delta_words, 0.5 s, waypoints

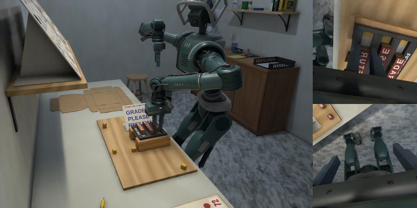R 9 338 1452, 0 100 0, -7 0 100, 110. L 13 540 1015, 0 100 0, -93 0 -37, 19. Base. Camera 628, 0 39 92, 100 -1 0

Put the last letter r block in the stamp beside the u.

R right 0 L down 1 open 10 B500500500
